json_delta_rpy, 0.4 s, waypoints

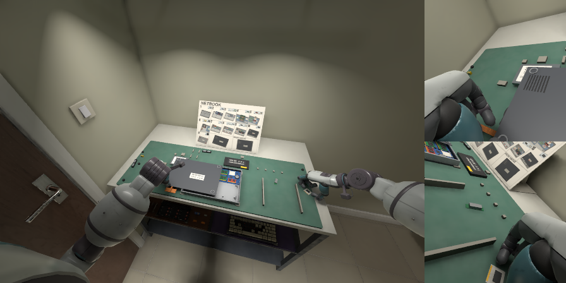R 660 -366 9, -3 6 -100, 74 68 1, 18, tips 24 31 133, 26 85 135, 9 54 93. L 532 357 59, 7 -4 -100, -67 -74 -1, 10, tips 24 -37 133, 26 -80 135, 9 -54 93. Base. Head 13 41. Camera 130 19 722, 74 17 -65, 22 -98 0

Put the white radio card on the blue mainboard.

{"right": {"position": {"x": 0.1, "y": 0.4, "z": -4.3}, "rotation": {"roll": 0.0, "pitch": -0.1, "yaw": 0.0}, "grip": 0.13, "thumb": {"thumb_x": 0.0, "thumb_y": 2.5, "thumb_z": 0.0}, "index": {"index_x": -0.4, "index_y": -2.8, "index_z": -0.5}, "middle": {"middle_x": 0.0, "middle_y": 0.0, "middle_z": 0.1}}, "left": {"position": {"x": 0.1, "y": 0.0, "z": 0.0}, "grip": 0.09, "thumb": {"thumb_x": -0.1, "thumb_y": 0.5, "thumb_z": 0.5}, "index": {"index_x": -0.1, "index_y": -0.1, "index_z": 0.1}, "middle": {"middle_x": -0.7, "middle_y": -0.4, "middle_z": -0.1}}, "base": {"forward": 0.0, "left": -0.1, "turn_left": 0.0}, "head": {"pan": -0.1, "tilt": 0.0}}
